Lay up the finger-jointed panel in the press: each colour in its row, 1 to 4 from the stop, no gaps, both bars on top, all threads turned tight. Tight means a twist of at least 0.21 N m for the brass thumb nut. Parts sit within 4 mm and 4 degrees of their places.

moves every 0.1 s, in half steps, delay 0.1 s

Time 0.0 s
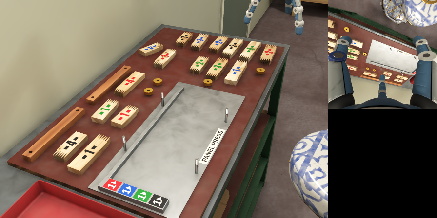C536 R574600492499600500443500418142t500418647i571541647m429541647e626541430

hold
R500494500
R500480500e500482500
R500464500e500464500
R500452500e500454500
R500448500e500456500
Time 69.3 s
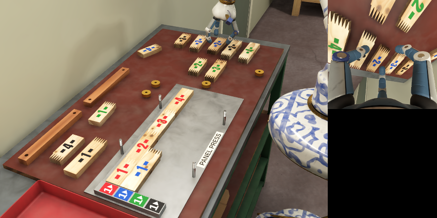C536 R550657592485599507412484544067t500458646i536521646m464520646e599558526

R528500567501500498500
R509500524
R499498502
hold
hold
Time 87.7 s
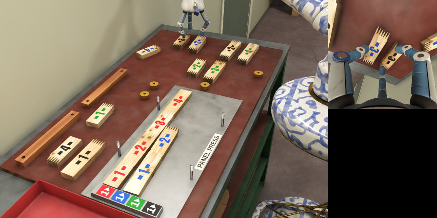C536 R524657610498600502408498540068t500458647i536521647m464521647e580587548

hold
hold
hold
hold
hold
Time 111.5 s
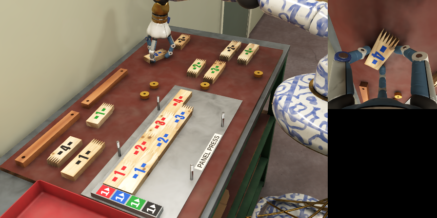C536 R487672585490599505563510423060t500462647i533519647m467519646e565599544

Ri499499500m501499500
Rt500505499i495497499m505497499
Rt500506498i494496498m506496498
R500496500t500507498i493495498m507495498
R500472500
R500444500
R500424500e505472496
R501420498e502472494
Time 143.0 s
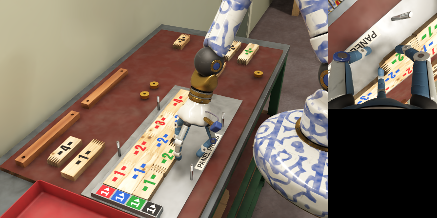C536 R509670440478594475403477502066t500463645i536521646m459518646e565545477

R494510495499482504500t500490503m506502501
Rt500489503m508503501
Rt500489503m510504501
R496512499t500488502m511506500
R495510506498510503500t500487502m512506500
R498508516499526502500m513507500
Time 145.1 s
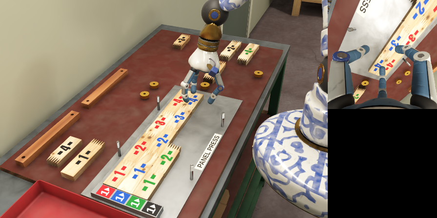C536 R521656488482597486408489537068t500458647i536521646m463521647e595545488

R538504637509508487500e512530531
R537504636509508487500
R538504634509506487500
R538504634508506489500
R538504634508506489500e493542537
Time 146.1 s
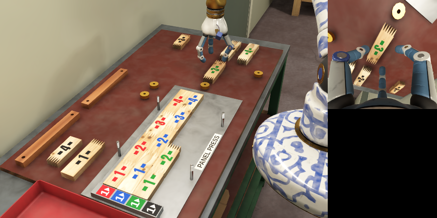C536 R539658553499600499411500546068t500458647i536521646m463521647e596564505

hold
R500500500
R500524500
R500550500
R500558500
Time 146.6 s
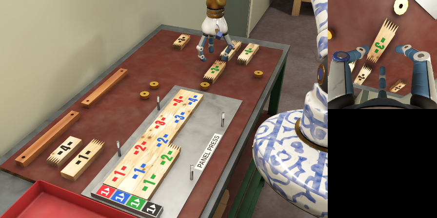C536 R539659554500600500411500546068t500458647i536521646m463521647e596565505

R500548500
R500540500
R500534500
R500522500
hold
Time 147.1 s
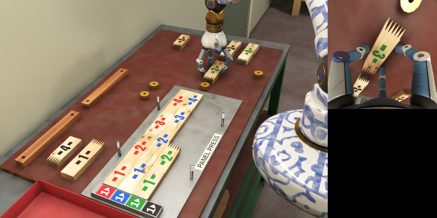C536 R539672554500600500411500546068t500458647i536521646m463521647e594570508

hold
hold
Rt500504500i496498500m504498500
Rt500505500
Rt500505500i496498500m504497500
Rt500505500i496498500m504497500
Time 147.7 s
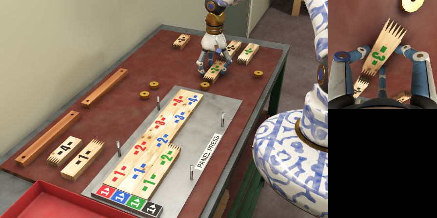C536 R539673554500600500411500546064t500460647i534520646m465520647e594571508

Rt500501500i496498500m504497500
Rt500502499i498498499m503499499
Rt500506498i495496498m506496498
Rm506496498
R500490500t500507499i495496499
R500462500m505496499e508484493
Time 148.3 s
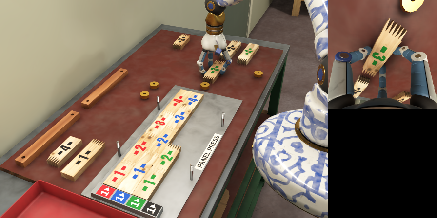C536 R539673554500600500411500546055t500464646i530518646m470518646e594571508

R500436500e511472485
R501418498m504495499e510464480
R500426497e507470480
R501458498
R500488500
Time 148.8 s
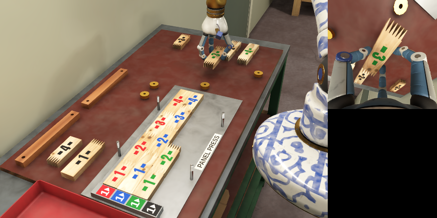C536 R539656554500600501411500546054t500464647i529518646m470518646e596564504

hold
Ri497495499
R496500485
R485498447
R473498408
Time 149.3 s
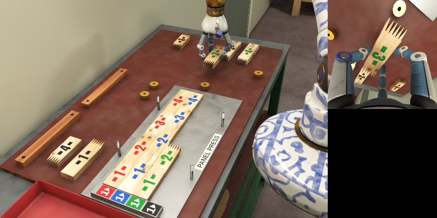C536 R539656552500600500411500546054t500464647i530517646m470518646e596563504

R467498386e492452464
R467498379498500499500m503495499e487454463
R467498376e482458460
R467498376e478460459
R465496375e474464458
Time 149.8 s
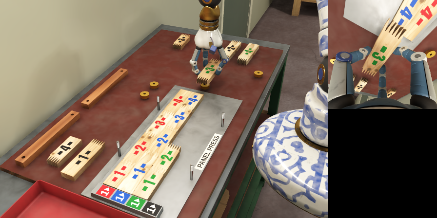C536 R531656525500600501411500546054t500464647i530517646m470517646e593551494

R467496376497498500500e470468460
R465498375e467474461
R464498377e464476461
R466498378e461480462
R466498378e460484463
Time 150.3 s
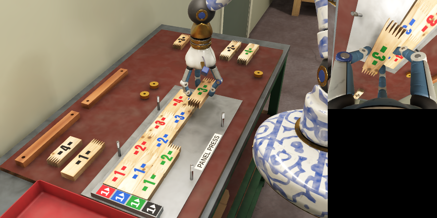C536 R521655490500600500411500545054t500464647i530517646m470517646e585542483

R466500378498498499500e456488465
R469512393e452498475
R481542431e450514498
R492564470e452528515
R499560492i498495499m502495499e461528519
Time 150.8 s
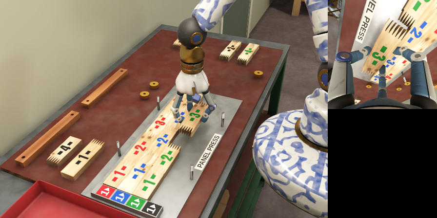C536 R514661465501600500410501545054t500464647i530517646m470517646e572541475

R500546497
R500536500
R499530502
hold
hold
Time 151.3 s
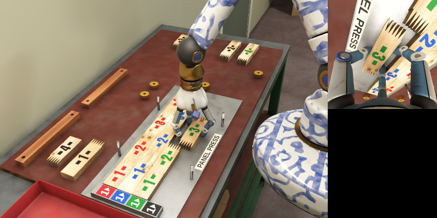C536 R514671464501600499410501545055t500463647i530517646m470517646e564547479

hold
R500500500502500504500t500506498i498496499m502496499
R503498500504500508500t500502500i499498500m501498500
R503494500510500517500t500499500i501500500m499500500
R504492501514500525500t500499500i501501500m499501500
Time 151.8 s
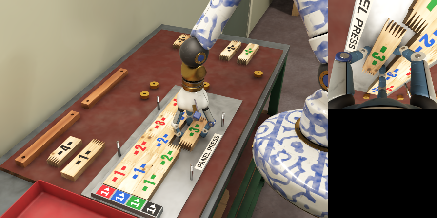C536 R514672465497600502410497544055t500463647i530517646m470517646e564546477

R504490498514500528500t500499500i502501500m498501500
R502490497511502525500t500499500i502501500m498501500
R493492502509502519500t500499500
R484494508508500513500t500499500
R476496512505500511500i501500500m499500500
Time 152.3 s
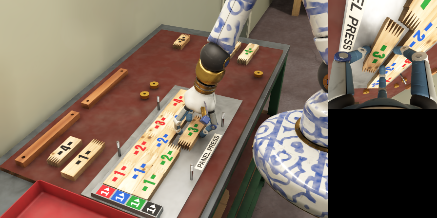C536 R513669465477596512414474544060t500460647i532519646m468519646e565537461

R477496511503500510500
R485496507504500505500
hold
hold
Rt500501500
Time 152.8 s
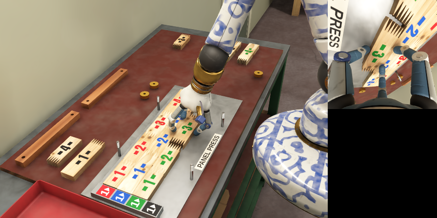C536 R509669467472595515415468543061t500459647i533519646m467518646e564536458

R503500502498498499500t500499500i503502500m497502500
R518498509494494495500t500492499i508505500m492505500e521498525
R532494514487488491500t500487499i512507500m488508500e547502557
R547490517479482487500t500488499i512507500m488507500e574512592
R554490517473476485500t500493500e591524606
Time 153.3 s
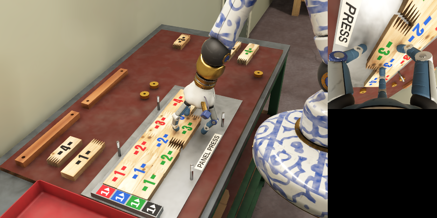C536 R514668469475597507412475539082t500450646i541524646m458524647e568536463

R551488518474476488500e589530598
R544490515475480489500
R532504511483486493500
R515524506
R499530492499498504500
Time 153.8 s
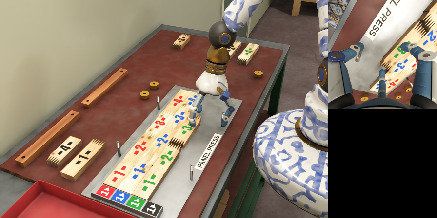C536 R525667472485598486405489528093t500445646i547527646m453527646e587543485

R488524476502500514500
R489512472502490514500
R493508475500474510500
R494510481499462504500
R496510485499458504500
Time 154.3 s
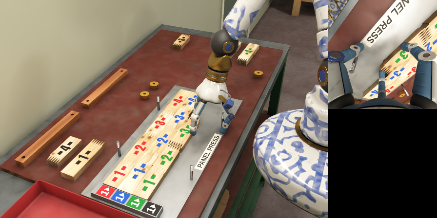C536 R524670467481597484403483515094t500446646i547527646m450526646e584545486

R495510489500468507500t500498502m504502501
R496510495500484507500
Rm507502501
Rt500496501m511504501
Rt500499501i499500500m508506501
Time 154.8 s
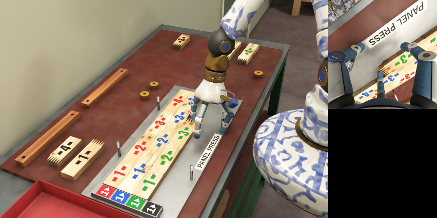C536 R524670465484597481401484499096t500447647i547527646m445524646e585548490

R495510506499510504500t500505500i494497500m505506500
R491508518499528504500t500510500i489494500m504505500
R488504526499540504500t500511500
R488500531498546503500t500506500m509495501
R490498530498548503500t500517497i480488495m527485497e500486483
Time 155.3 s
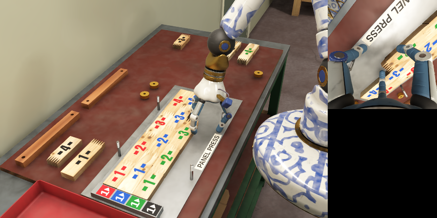C536 R523670468481597484403485520082t500455647i538522646m450529646e584546488

R493494530498548503500t500529491i465480485m543475487
R496470522499536502500t500536486i461477478m545474478
R497436510t500488503i516509505m489506503
R509418522501504498500
R525422551
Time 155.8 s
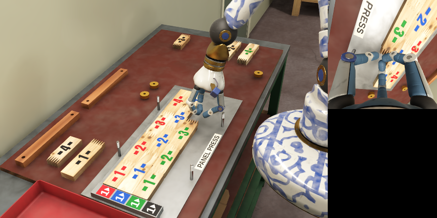C536 R521664474476597489413484548009t500483639i507503635m490505636e588541482

R540446584501500496500
R550476608502500494500e562518523
R556494620503500492500e552528533
R559500625504500491500e544530535
R562500625504500491500
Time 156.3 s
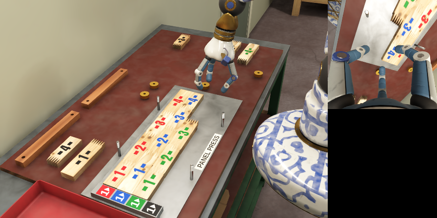C536 R533652499481598491413487548067t500458646i536520646m464520646e606542484

R560500624504500491500
R561502627504500491500
R561502627504500491500e520538534
R559502625506500492500e516542536
R559500625507500490500e510544537
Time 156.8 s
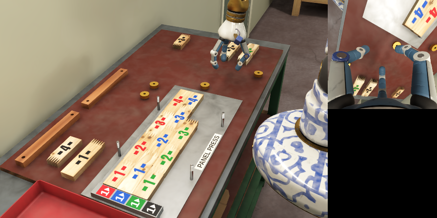C536 R547652528487599493413492548067t500458646i536520646m463521646e614551492

R559500625507502490500
R560502624504502491500
R559502625504500491500
R559502625507500490500e484560543
R559500625507500490500e477568545
